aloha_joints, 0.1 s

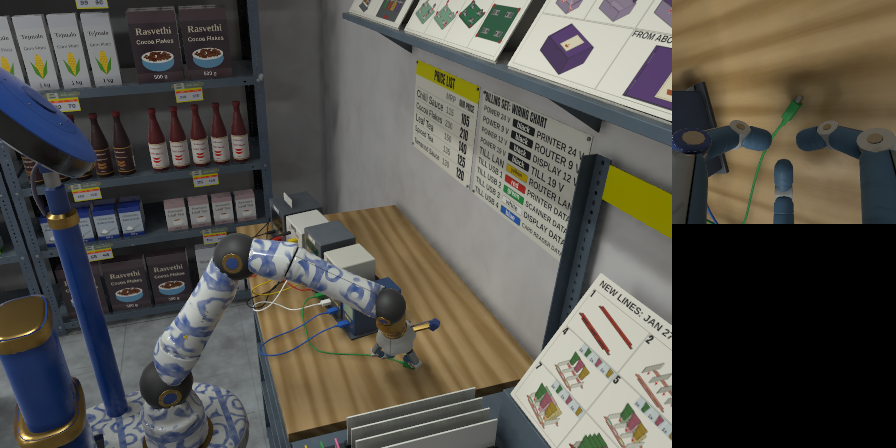R joints 2 27 -29 91 46 62 90, 592 -115 909, 36 31 -88, -67 -58 -47, 26, tips 0 -21 133, 18 11 133, -19 10 133. Torso joints 388. Base. Camera 27 -955 1790, 38 80 -46, 90 -44 -2
[0.037, 0.479, -0.509, 1.585, 0.795, 1.077, 1.579, 0.18, 0.000, -0.021, 0.133, 0.018, 0.011, 0.133, -0.019, 0.010, 0.133, 0.388, 0.000, 0.000, 0.000]

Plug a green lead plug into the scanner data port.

[0.038, 0.475, -0.508, 1.595, 0.802, 1.068, 1.574, 0.18, 0.000, -0.021, 0.133, 0.018, 0.011, 0.133, -0.019, 0.010, 0.133, 0.388, 0.000, 0.000, 0.000]
